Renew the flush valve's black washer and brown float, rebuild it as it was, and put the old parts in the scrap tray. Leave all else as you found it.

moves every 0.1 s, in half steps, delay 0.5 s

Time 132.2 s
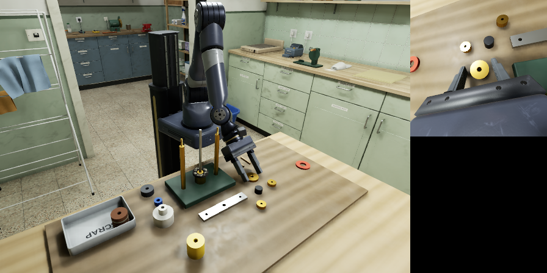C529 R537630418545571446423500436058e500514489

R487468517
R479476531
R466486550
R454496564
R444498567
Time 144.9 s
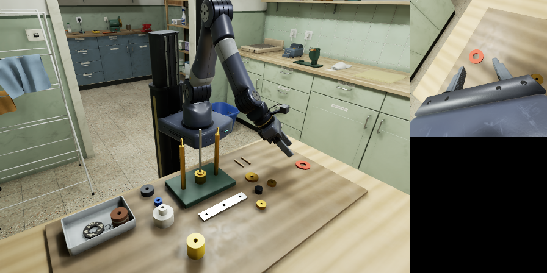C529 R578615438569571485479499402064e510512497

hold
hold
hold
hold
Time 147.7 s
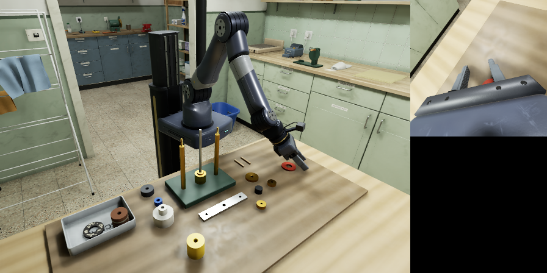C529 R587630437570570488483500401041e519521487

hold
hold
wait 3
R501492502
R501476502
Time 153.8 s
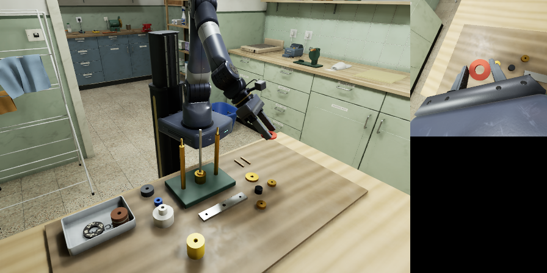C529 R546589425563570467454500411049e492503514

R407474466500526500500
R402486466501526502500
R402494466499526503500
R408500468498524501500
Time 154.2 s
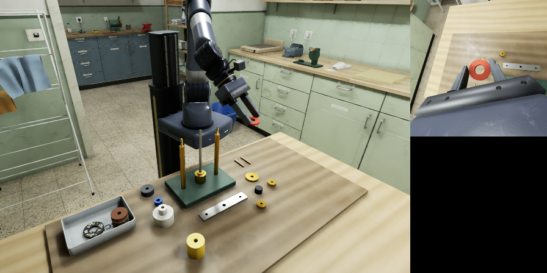C529 R529576420557570457440500420049e489502522

R425504474500520500500
R444510479500514500500
R468528488500508500500
R485550495500504500500
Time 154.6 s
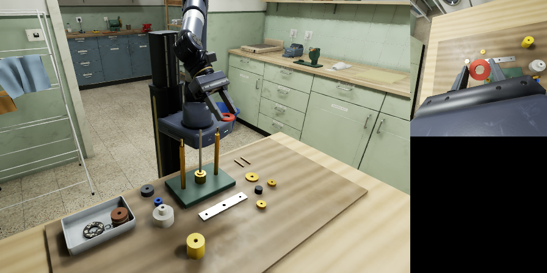C529 R507572413547571447426500433049e487502523

R495572499
R500590500
R501598502
R501602502
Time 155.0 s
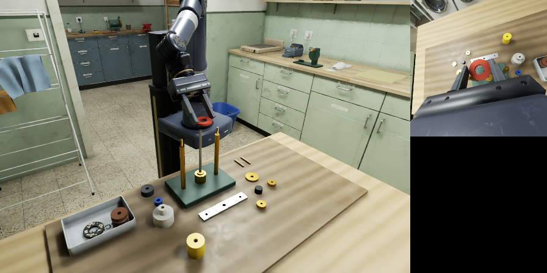C529 R495575408542570443419500442049e485502519

R500598500
R500586500
R501564502
R501540502
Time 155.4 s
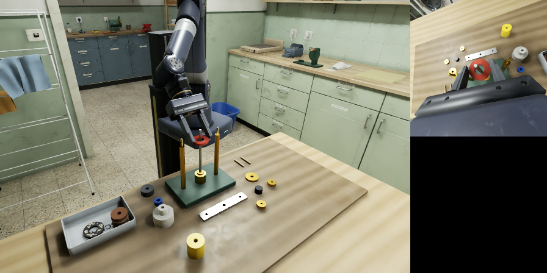C529 R494594408541570442418500442049e483504510

R501518502
R501506502
hold
hold
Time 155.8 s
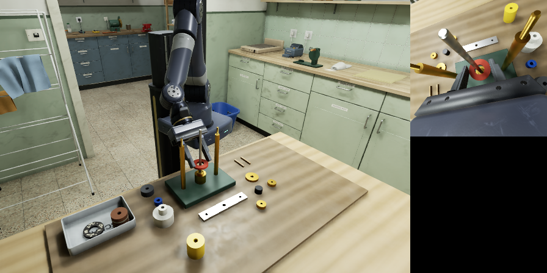C529 R494613408541570442418500442049e481509498

hold
hold
hold
hold
hold
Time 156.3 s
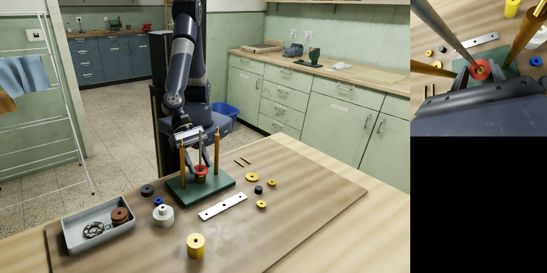C529 R494615408541571442418500442049e481509496

R500504500
R500508500
R501512502
R501510502
R500506500
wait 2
R500502500500500500515
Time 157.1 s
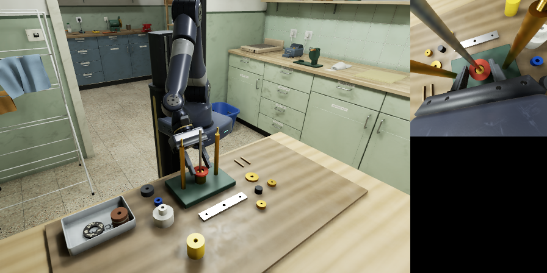C529 R494617408541571442418500442049e480510495

hold
R500500500
hold
hold
hold
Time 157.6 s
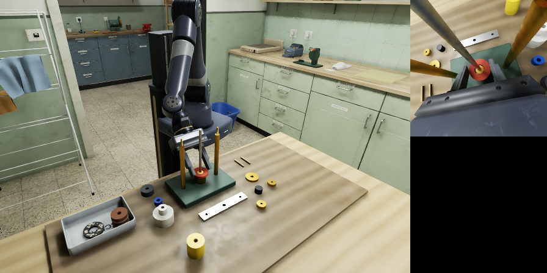C529 R494617408541570442418500442049e480510494

R490498515
R481494532
R474490547
R476492558500498500494
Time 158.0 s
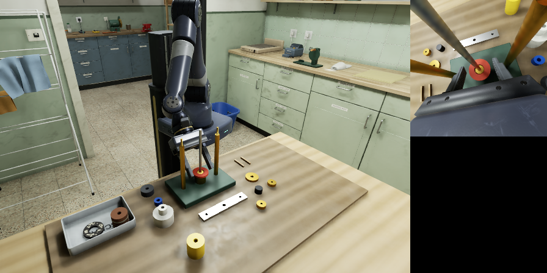C529 R494618408541570442418500442064e480510494

R497494562500496500500
R525494559500494500500
R554496557501490502500
R575500558501488502500
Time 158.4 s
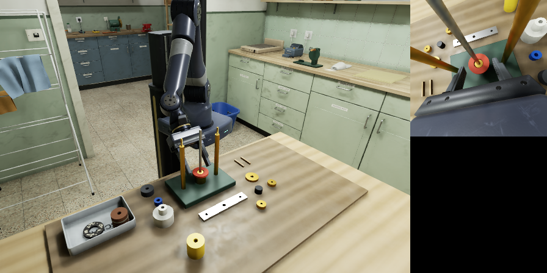C529 R491617414541570442418500442064e479508498

R589500557500488500500
R589498550500488500500
R589498530500488500500
R587498507502490499500
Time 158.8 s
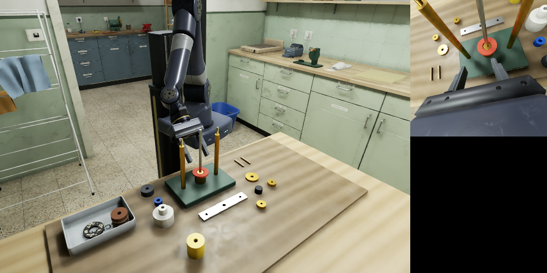C529 R495615427543571444421500439058e481505507

R579500477502492499500
R569500451
R561500434
R556498429
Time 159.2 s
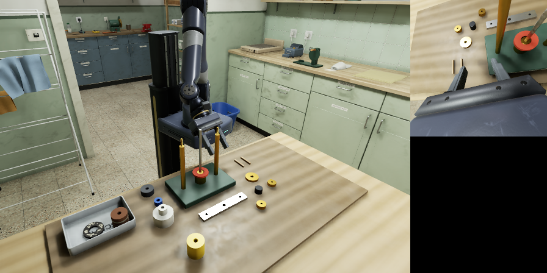C529 R515615437548571448427499432058e487503514

R542508441
R527518459
R514524476
R504526491
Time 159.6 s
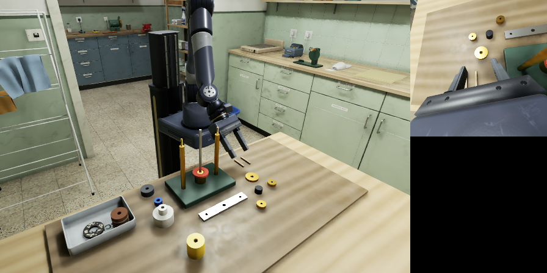C529 R531615428550571450429500429058e493505506

R500518500
hold
hold
hold
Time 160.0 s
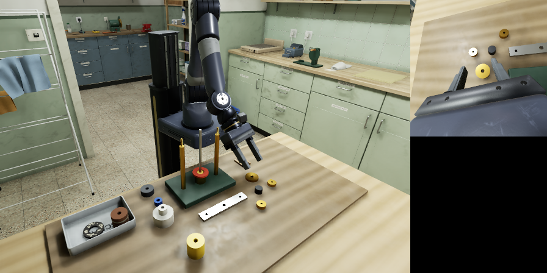C529 R538619418550571450429500429058e497509496

hold
R500508500
R500520500
R500528500
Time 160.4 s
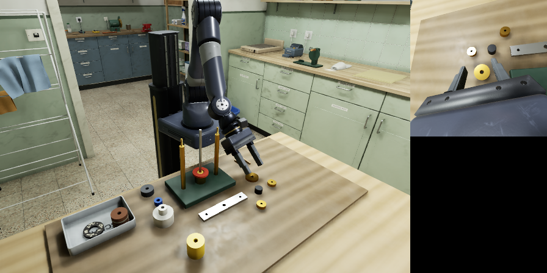C529 R538621418550571450429500429058e497510494

R500530500
R498526501
R498518501
hold
hold
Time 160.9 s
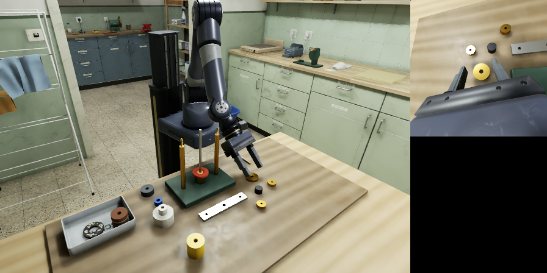C529 R538625418550571450429500429058e498512491

hold
R500500500499500498477
hold
hold
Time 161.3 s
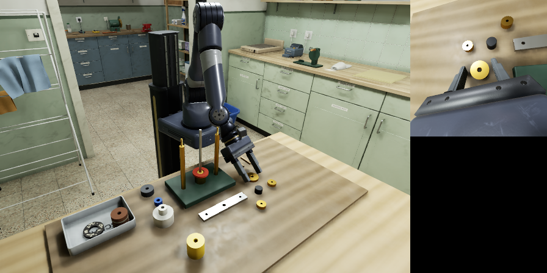C529 R538630418550571450429500429058e499514488

hold
hold
hold
hold
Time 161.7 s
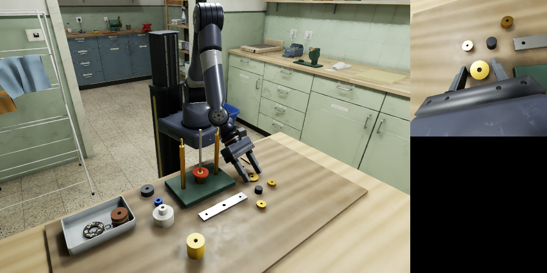C529 R538630418550570450429500429047e499514487

hold
R498480501
R498458501
R498430501500502500500
R500410500
R500396500500504500500
R498390501500504500500
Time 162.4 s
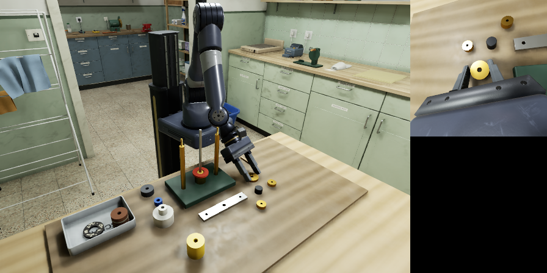C529 R538629418550570450429500429043e499514489

R496392500500504500500
R493392500500506500500
R479398496500506500500
R463402491500506500500
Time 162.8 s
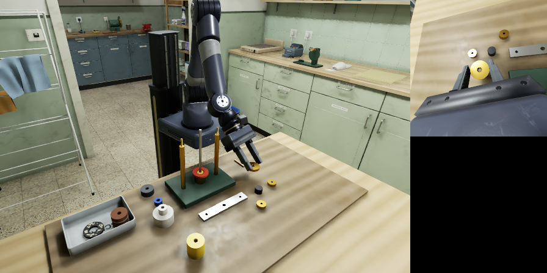C529 R538613418550570449429500430043e495506504

R444420486500508500500
R425438483500508500500
R411464478500508500500
R400482475500508500500
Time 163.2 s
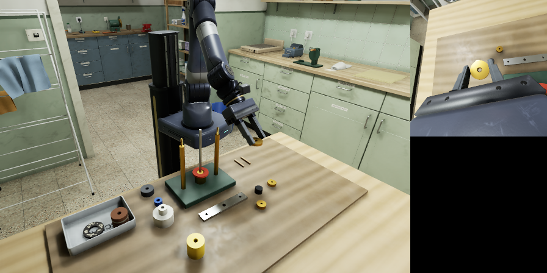C529 R537589417548570447426500433043e491502519

R395494475500508500500
R401500476500508500500
R420504482
R441510486501504502500
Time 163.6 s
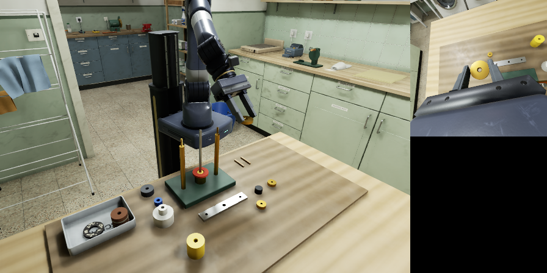C529 R523573414545570445423500437043e488501525

R465518492
R485526497500502500500
R496518500
R500506500
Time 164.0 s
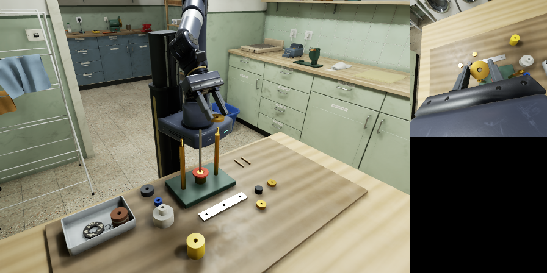C529 R501572409542570443419500441043e486502521

hold
hold
R500506500
R500514500
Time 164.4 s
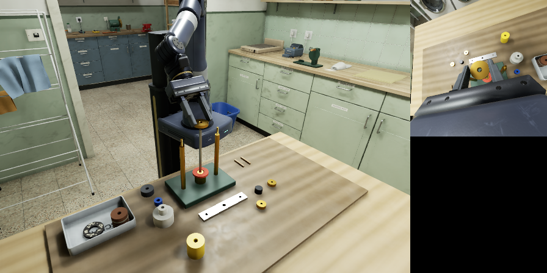C529 R494576408541571442418500443043e485502518

R500518500
R500522500
R500534500
R501550502
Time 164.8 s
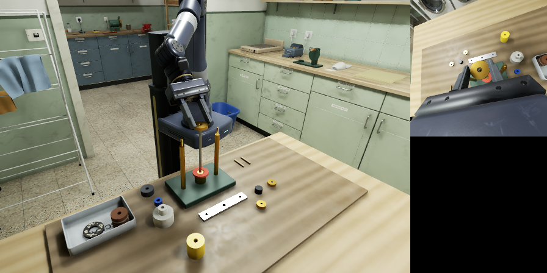C529 R494577408541571442418500443043e485502518

R501566502
R500578500
R500584500
R501584502
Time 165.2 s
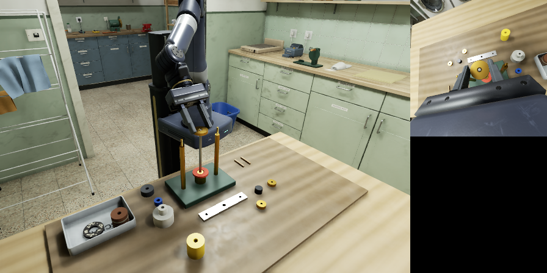C529 R494583408541571442418500443043e484503516

R501576502
R500562500
R499546503
R499528503
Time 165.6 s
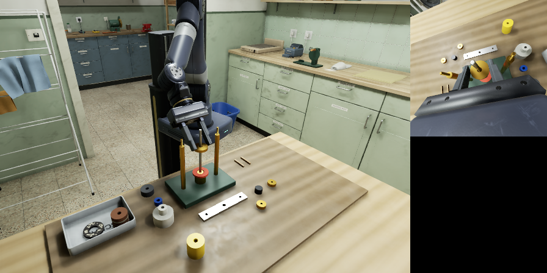C529 R494599407541571442418500443043e483505507

R500512500
R500506500500500500515
R501502502
hold
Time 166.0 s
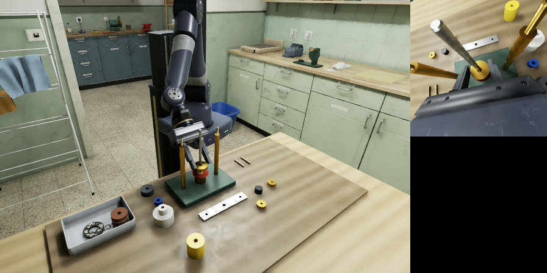C529 R494614408541571442418500443043e481509497

hold
hold
hold
R491498512
